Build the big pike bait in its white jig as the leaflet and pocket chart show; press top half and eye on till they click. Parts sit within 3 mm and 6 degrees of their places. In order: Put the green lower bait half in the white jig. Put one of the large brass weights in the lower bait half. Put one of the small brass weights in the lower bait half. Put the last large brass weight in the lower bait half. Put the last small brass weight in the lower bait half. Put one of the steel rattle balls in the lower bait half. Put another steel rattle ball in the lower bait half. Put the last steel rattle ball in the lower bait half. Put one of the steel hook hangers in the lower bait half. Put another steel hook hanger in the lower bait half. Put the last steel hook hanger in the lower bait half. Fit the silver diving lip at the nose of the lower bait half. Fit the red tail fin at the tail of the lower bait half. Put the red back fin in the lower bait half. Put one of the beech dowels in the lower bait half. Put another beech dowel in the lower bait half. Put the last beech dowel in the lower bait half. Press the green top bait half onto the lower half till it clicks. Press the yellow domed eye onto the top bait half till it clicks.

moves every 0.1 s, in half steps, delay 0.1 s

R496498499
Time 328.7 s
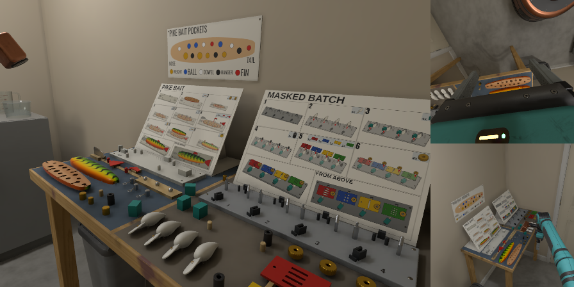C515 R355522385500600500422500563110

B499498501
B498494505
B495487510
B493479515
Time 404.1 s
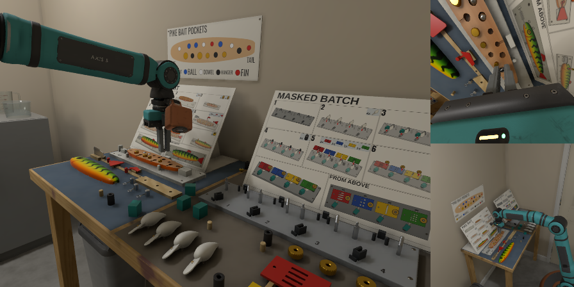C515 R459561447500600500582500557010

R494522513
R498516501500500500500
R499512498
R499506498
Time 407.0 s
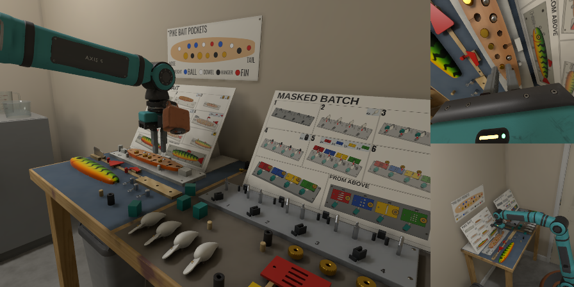C515 R454562440500600500574500567023

R447516388500456500500
R452518394500458500500
R461522413500468500500
R471524436500482500500
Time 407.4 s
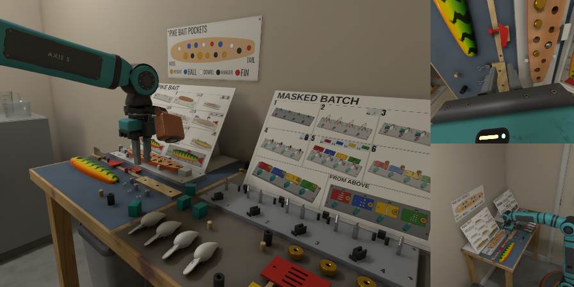C515 R447565424500600500557500582023

R482524460
R488518476
R493512488
R496504493
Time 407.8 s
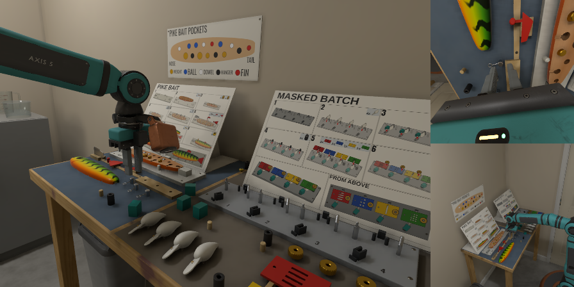C515 R444569417499600500553500585023

hold
hold
hold
R494506500500498500500
R491516502
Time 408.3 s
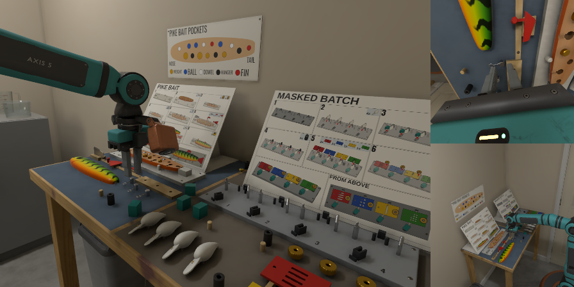C515 R443570417500600500553500585023

R492520500500496500500
R496518499
R499510498
hold
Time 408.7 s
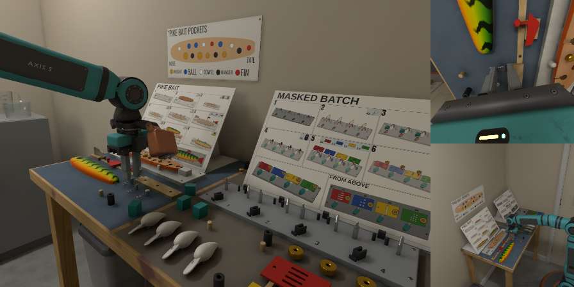C515 R442573417499600500551500586023

R499500498
hold
R499498498501500498477
hold
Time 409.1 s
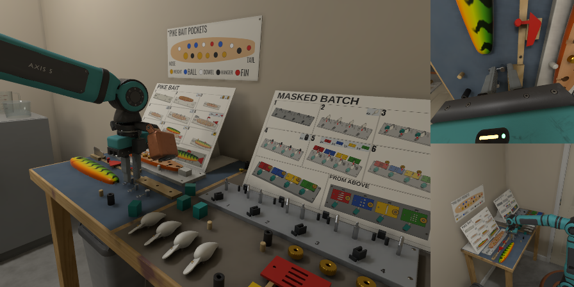C515 R442574417500600500551500586023

hold
hold
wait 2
R500472500
R505450505500502500500
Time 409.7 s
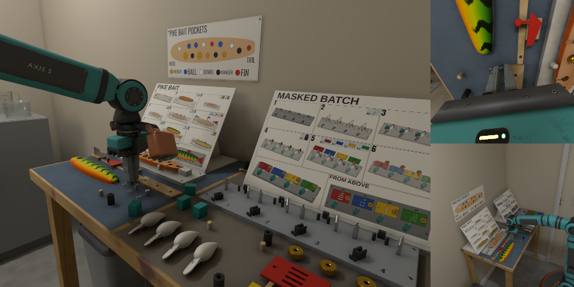C515 R442574417500600500551500586011

R527434524500506500500
R551440543500510500500
R576456564499514502500
R585470570499516502500
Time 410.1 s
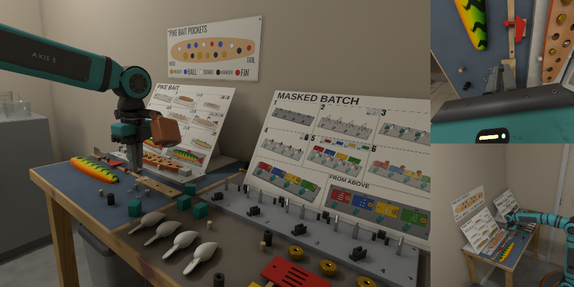C515 R448564422500600500554500584011

R585480570500516500500
R576488564501516498500
R555500548501512498500
R537512531
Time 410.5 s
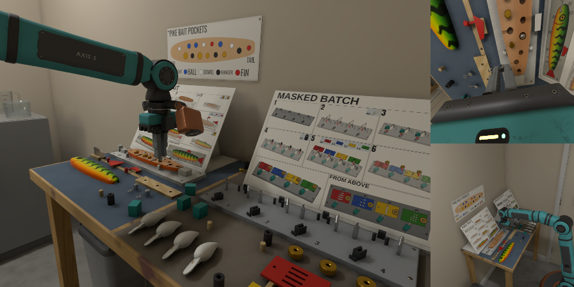C515 R461561433500600499561501579011

R517518515
R507516504
R502512501
R501508498
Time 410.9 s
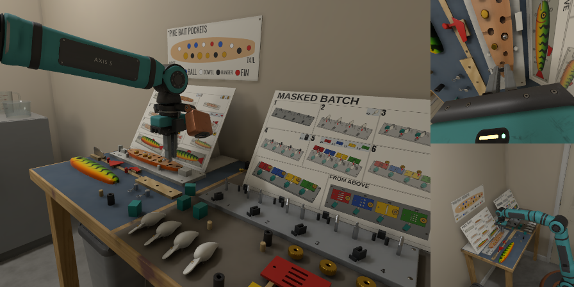C515 R466564437500600500564500577011

R498506499
hold
hold
R499498498
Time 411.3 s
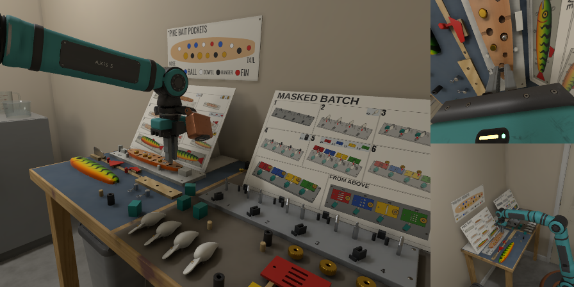C515 R466566437500600500564500577011

hold
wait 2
R499498498502502501500
R499502498
R499506498
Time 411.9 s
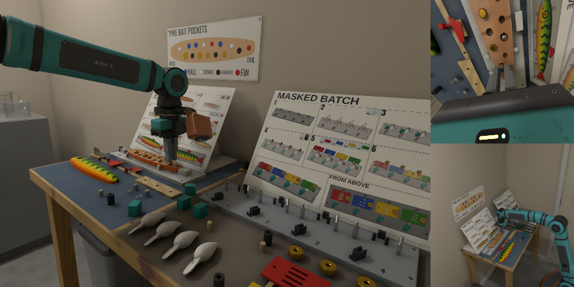C515 R467566437500600500564500577011

R499510498
R499510498
R499512498
hold
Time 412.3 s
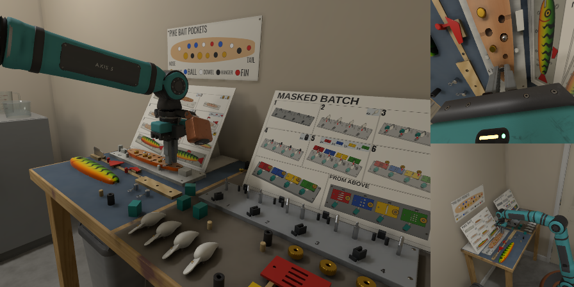C515 R466568437500600500564500577011

hold
hold
R499498498500500500510
R499498498500500500506
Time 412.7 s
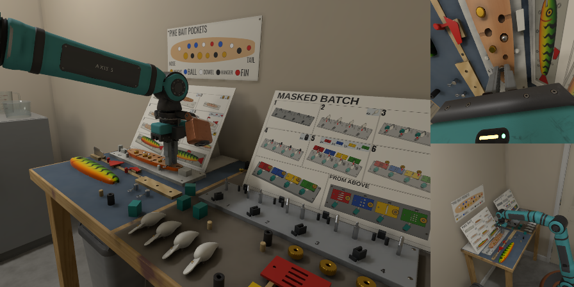C515 R466569437500600500564500577021

hold
hold
hold
hold
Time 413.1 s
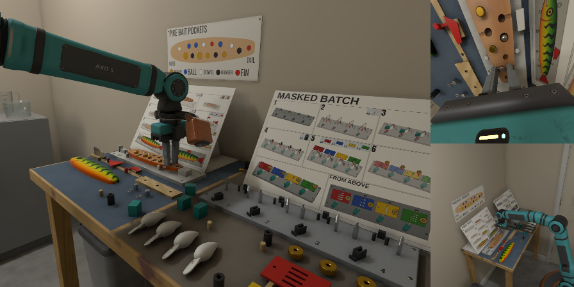C515 R467569437500600500564500577019

hold
hold
hold
R499472498
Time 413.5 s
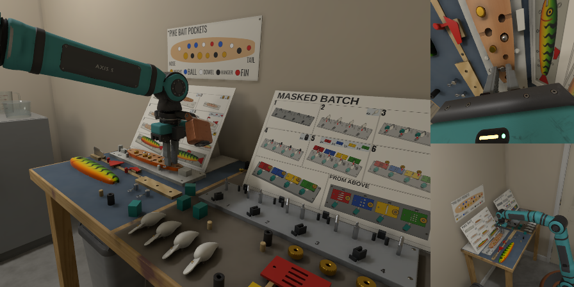C515 R467569437500600500564500577017

R494452492500498500500
R480448466500490500500
R463468436500480500507
R450492408500472500500
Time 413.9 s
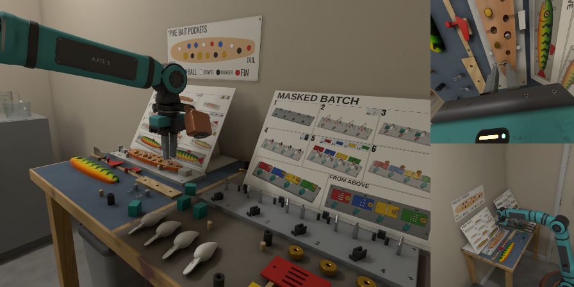C515 R465563434500600500562500579019

R443506398501468498500
R443516396500466500500
R445518403500466500500
R455524422500476500500
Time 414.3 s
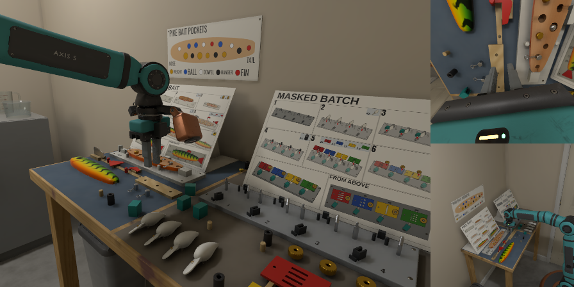C515 R454564415500600501543500590024

R468526442
R479524463498496499500
R487516478
R492508490
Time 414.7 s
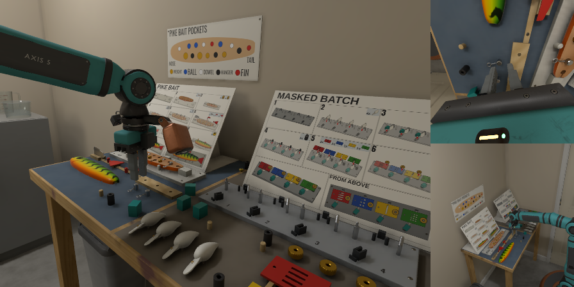C515 R450569407500600500538500593024

R495504495
hold
hold
R499498498
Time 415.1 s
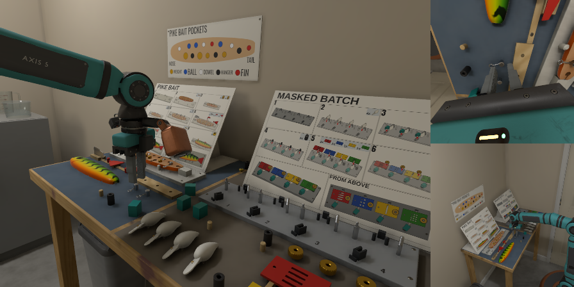C515 R449570407500600500538500593024

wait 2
R496506499
R492514500502498501500
R492520500
R494516498
R498510499
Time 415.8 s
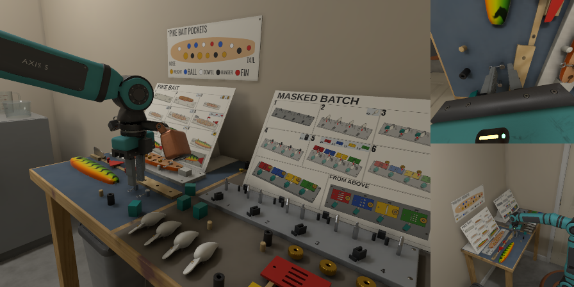C515 R448572407499600500537500593024

R498506499
hold
hold
hold
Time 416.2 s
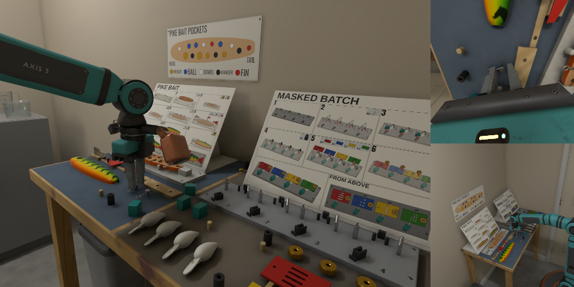C515 R448574407499600500537500593024

R499496498501500498477
hold
hold
hold
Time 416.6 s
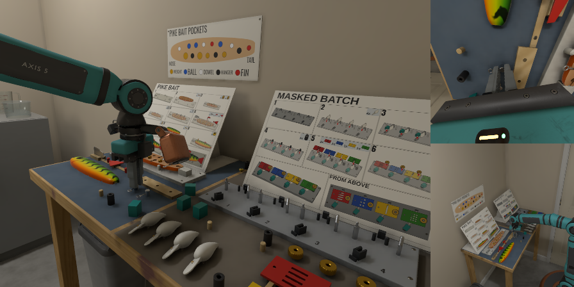C515 R448574407500600501537499593011

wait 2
R499470502
R499444512500502500500
R503432544500510500500
R505442580500520500500
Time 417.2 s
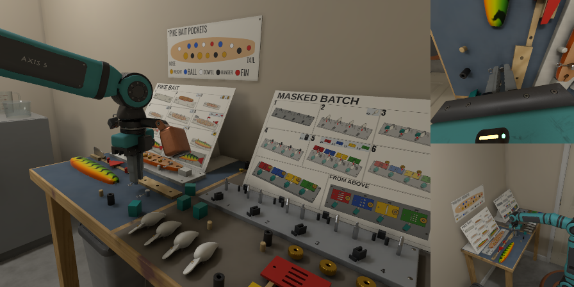C515 R448568408500600501537499593011

R509462612499526502500
R510474627499530502500
R510482631500532500500
R510484627502530501500
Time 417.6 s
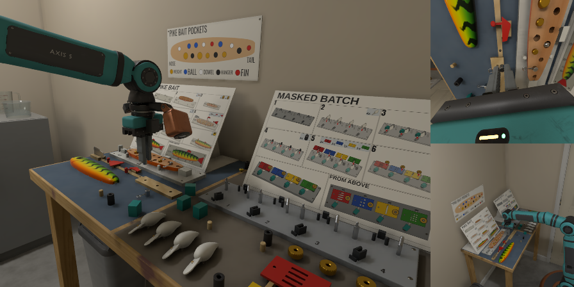C515 R450562428500600499552501586011

R506494603502526501500
R503504573502518501500
R501514542
R501518521
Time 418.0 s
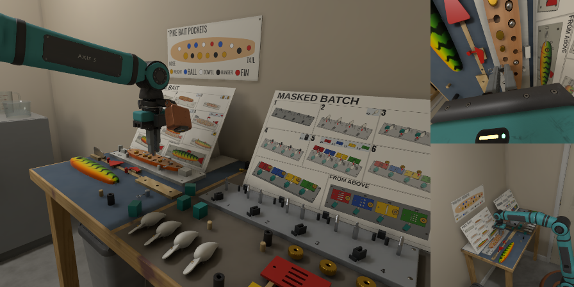C515 R452562446500600500564500577011

R500516506
R498512499
R499506498
R499502498500502500500
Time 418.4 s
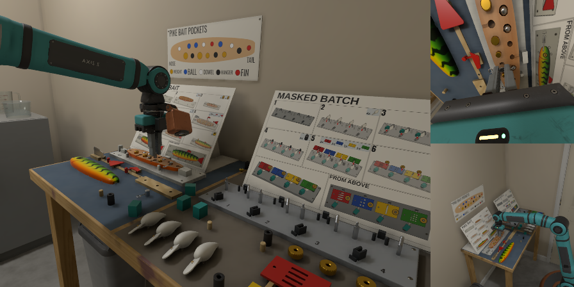C515 R452565447500600500564500577011

R498500499
hold
hold
hold
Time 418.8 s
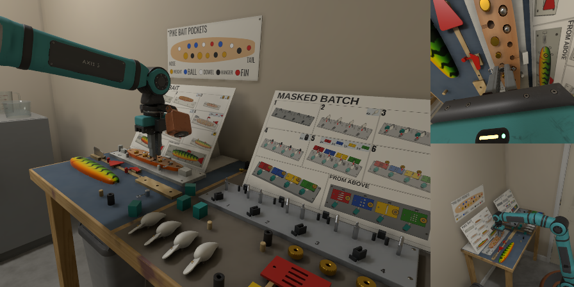C515 R452566447500600500565500576011

R499498498
hold
R499500498
R499504498
R499508498
R499510498
R499512498
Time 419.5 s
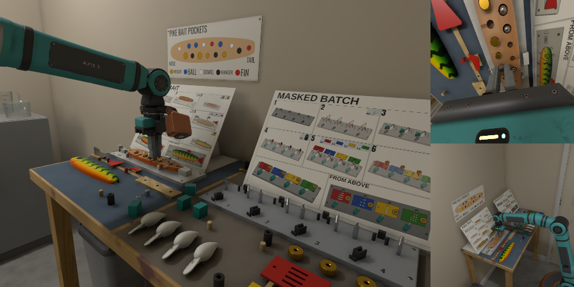C515 R452567447500600500565500576011

R499508498
hold
hold
hold
R499498498500498500510
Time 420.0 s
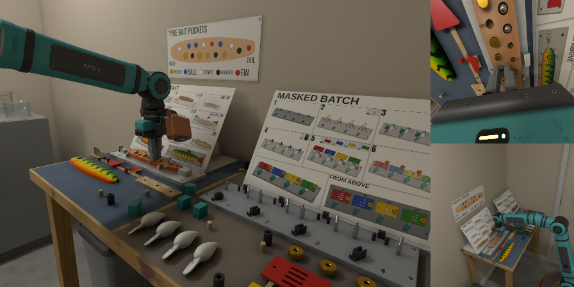C515 R452569447500600500565500576011

R499498498500498500506
hold
hold
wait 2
R497470497
